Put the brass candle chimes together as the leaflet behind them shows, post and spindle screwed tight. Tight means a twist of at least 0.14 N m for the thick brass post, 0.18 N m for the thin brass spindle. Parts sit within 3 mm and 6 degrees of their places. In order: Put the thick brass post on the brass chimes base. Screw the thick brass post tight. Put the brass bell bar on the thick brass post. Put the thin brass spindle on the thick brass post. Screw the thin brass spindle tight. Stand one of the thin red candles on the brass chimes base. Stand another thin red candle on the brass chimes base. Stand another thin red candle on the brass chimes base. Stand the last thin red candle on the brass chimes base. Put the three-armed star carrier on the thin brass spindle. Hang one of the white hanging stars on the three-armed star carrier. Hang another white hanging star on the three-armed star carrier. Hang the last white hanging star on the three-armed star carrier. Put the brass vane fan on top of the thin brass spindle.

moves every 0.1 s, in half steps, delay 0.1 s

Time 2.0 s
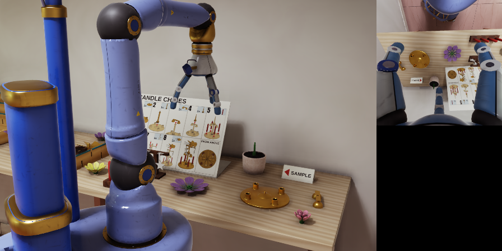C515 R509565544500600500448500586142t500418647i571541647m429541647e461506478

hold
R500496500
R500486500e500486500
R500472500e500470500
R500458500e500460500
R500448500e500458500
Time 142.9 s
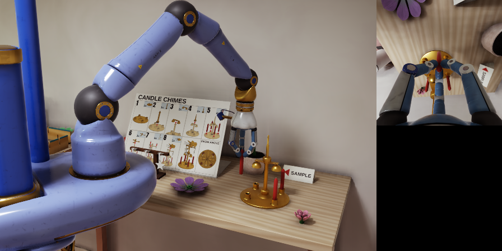C515 R552616578499600499590501543007t500488646i510506646m490506646e498508542

R546526499
R521520500
R506512500
hold
hold
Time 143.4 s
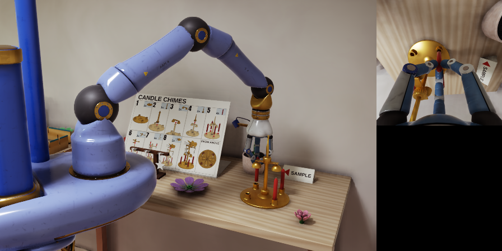C515 R560621578500600500590500543007t500488646i510506646m490506646e502514542

hold
hold
R498502501502500499500
R498504501
R498506499502500499500
R498508499502500499500
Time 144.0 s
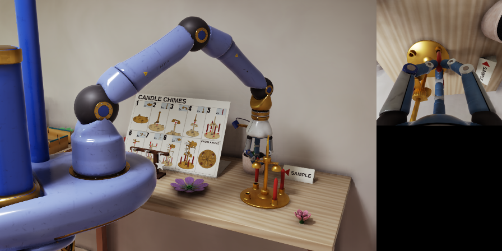C515 R560622578500600501590499543007t500488646i510506646m490506646e502514542

R499508498
R499508498
R500510500
R500510500
R500510500
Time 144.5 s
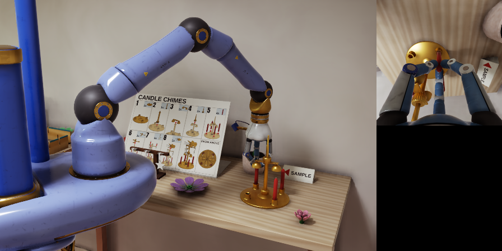C515 R560624578501600501590499543007t500488646i510506646m490506646e503515542

R500510500
R500510500
R500510500
R500508500
hold
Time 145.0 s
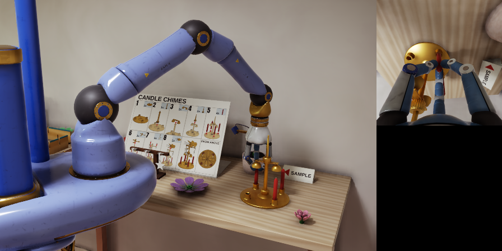C515 R560627578501600501590499543007t500488646i510506646m490506646e503516543

R500502500
R500504500
hold
R499504498
hold
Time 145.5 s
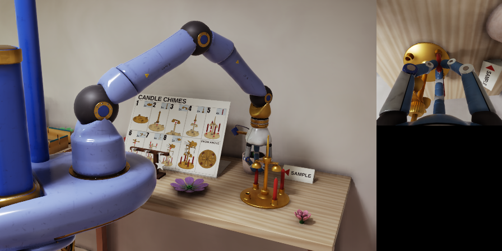C515 R560628578501600501590499543007t500488646i510506646m490506646e503517543

R500500500
Rm510493494
hold
hold
R500500500
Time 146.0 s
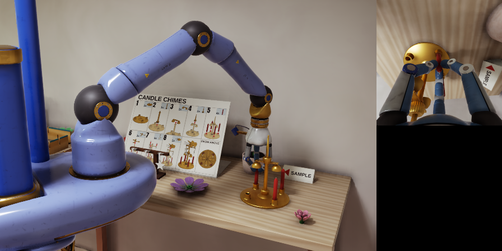C515 R560628578501600501590499543007t500488646i510506646m490506646e503517543

hold
Rt500505498i492496496m508495496
Rt500502499i498499499m502499499
Rt500499500i501500500m499500500
Rt500499500i501501500m499501500
Rt500498500i502501500m498501500
Rt500498500i502501500m498501500
Rt500493500i506503500m494504500
Ri505503500
Rm495503500
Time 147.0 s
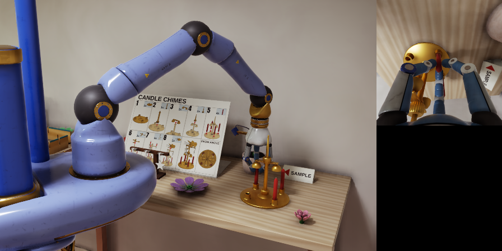C515 R560628578501600501590499543018t500482646i515508646m485508647e503517543

Ri502502500
R500494500
R499476498
R494458500
R467446502
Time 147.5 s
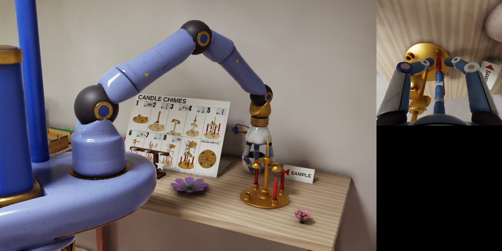C515 R560624578501600501590499543025t500479646i518511646m482510647e502514542

R437446505
R410462507
R394482507
R388492509
R387496507
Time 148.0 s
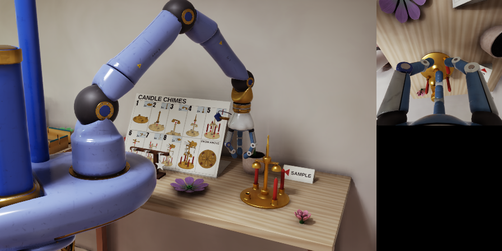C515 R539615580501600502590498543025t500479646i518511646m482511647e487497541

R387498507
R387498507
R388498509
R388498509
R387496507
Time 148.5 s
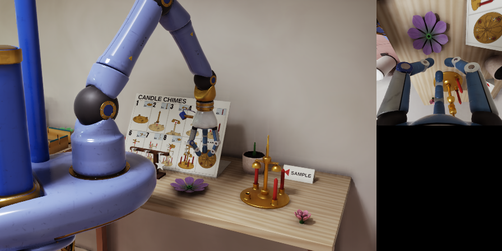C515 R508614582501600502590498543025t500479646i518511646m482511647e471488542

R387496507499500502500
R387498507
R390498509
R389498507
R387496507
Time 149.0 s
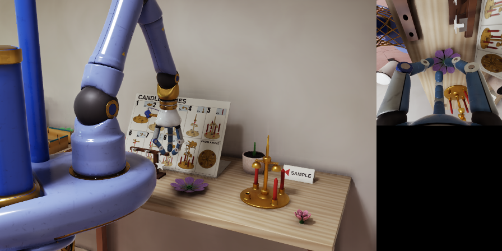C515 R478613584501600501590499543025t500479646i518511646m482511647e456483541

R387496507
R390498509
R390500509499500502500
R392502508
R402508507
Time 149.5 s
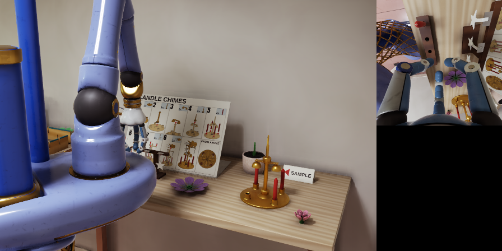C515 R447613587501600501591499542025t500479646i518511646m482510647e443482542

R418514506
R447518504
R471518502
R490512501
hold
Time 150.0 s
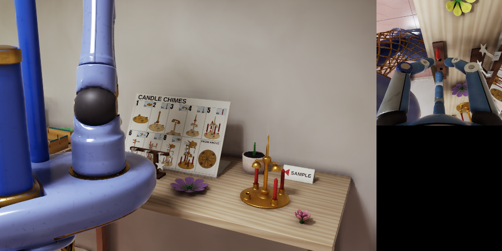C515 R431617588500600501591500543025t500479646i518511646m482511647e437484547

R500500500
hold
hold
hold
R501512498499498498500
R501526498
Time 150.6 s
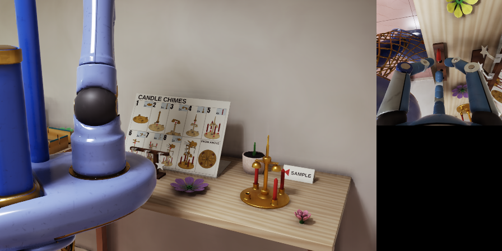C515 R431618588500600501590499543025t500479646i518511646m482511647e437485548

R500536500498500501500
R500540500
R500534500
R500522500
R500510500
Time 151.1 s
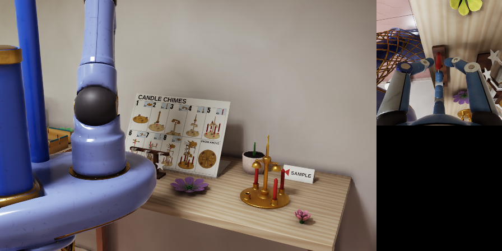C515 R431627588500600500590500543025t500479646i518511646m482511647e436490555

hold
R499500498
hold
Rt500502500i498499500m503498500
Rt500504500i496498500m505497500
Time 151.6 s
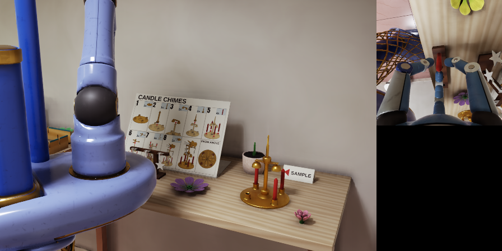C515 R431628588500600500590500543025t500480646i518511646m482510647e436490556

Rt500504500
Rt500504500i496497500m505497500
Rt500504500i496497500m505497500
Rt500504500i496497500m505497500
Rt500504500i496498500m505497499
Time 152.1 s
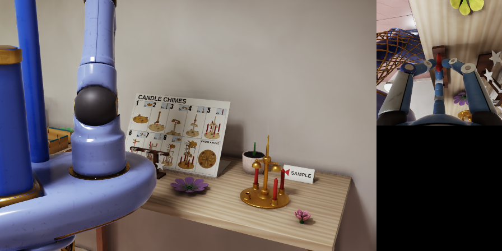C515 R431628588500600500590500543011t500486646i512507647m489506647e436490556

Ri496497500
Rt500502499i496498498m505497498
Rt500505497i492495495m508495495
Rt500508495i489494492m512493492
hold
Ri490495494m511495494
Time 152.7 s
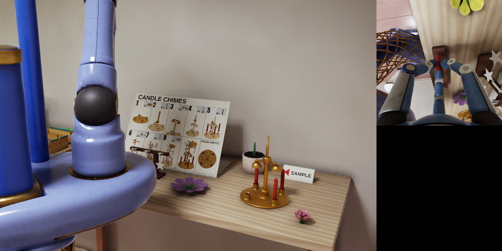C515 R431628588500600500590500543007t500487646i510506646m491505646e436490556

Rm510495494
hold
R500496500
R500480500
R506462498500498500500
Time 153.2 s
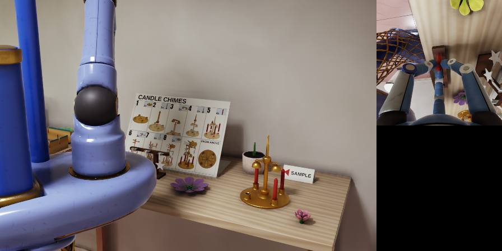C515 R431626588500600500590500543007t500487646i510506646m491505646e436489554

R531448491
R559446486500496500500
R583456479500494500500
R597470476499494498500
R601478475498494499500
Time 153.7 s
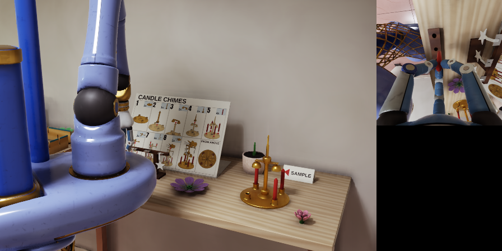C515 R448614584500600501588500547007t500487646i510506646m491505646e445481541

R603482475498494501500
R605486474500494500500
R605488474499494498500
R603490475499494498500
R603492475499494498500
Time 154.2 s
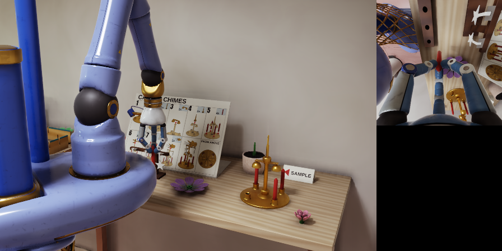C515 R476610577500600500585500552007t500487646i510506646m491505646e456480535

R604496472499494498500i491494495
R605498474499494498500
R605502474499494498500
R605504474499494498500
R603506475500494500500
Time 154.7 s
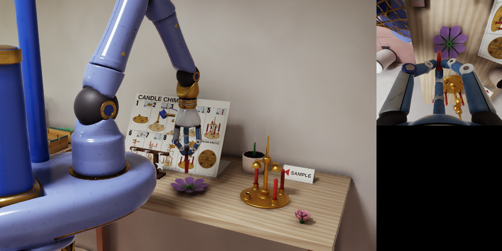C515 R505610569500600500582500557007t500487646i511506646m491505646e469484533

R603508475500494500500
R603512475501494498500
R605514474501494498500
R605516474499494498500
R601520475499494498500
